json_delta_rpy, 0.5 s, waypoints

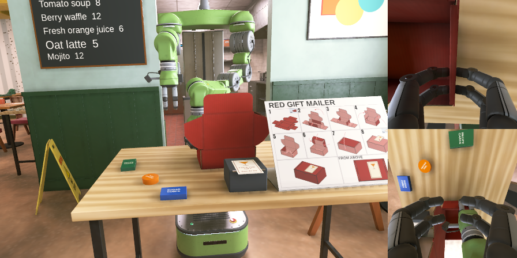R 540 -202 235, 0 0 -100, -100 -3 0, 28, tips 18 -22 131, 18 22 130, -18 21 130, -18 -22 130. L 485 -95 55, 0 -1 -100, 2 -100 1, 4, tips 18 10 131, 18 -10 129, -18 -10 129, -18 11 130. Base. Camera 1500 -174 368, -97 6 -22, 7 100 -4

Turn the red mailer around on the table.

{"right": {"position": {"x": 0.3, "y": 0.0, "z": 0.7}, "rotation": {"roll": 0.1, "pitch": -0.1, "yaw": -0.3}, "grip": 0.21, "thumb": {"thumb_x": 0.0, "thumb_y": 0.9, "thumb_z": -0.7}, "index": {"index_x": 0.0, "index_y": -0.4, "index_z": -0.8}, "middle": {"middle_x": 0.0, "middle_y": -0.3, "middle_z": -0.8}, "ring": {"ring_x": 0.0, "ring_y": -0.2, "ring_z": 0.1}}, "left": {"position": {"x": 0.0, "y": 0.1, "z": -1.7}, "rotation": {"roll": 0.1, "pitch": -0.2, "yaw": -0.2}, "grip": 0.07, "thumb": {"thumb_x": 0.0, "thumb_y": 3.1, "thumb_z": 0.2}, "index": {"index_x": 0.0, "index_y": -2.1, "index_z": 0.2}, "middle": {"middle_x": 0.0, "middle_y": -2.0, "middle_z": 0.3}, "ring": {"ring_x": 0.0, "ring_y": 2.6, "ring_z": 0.3}}, "base": {"forward": -0.1, "left": 0.0, "turn_left": 0.0}}
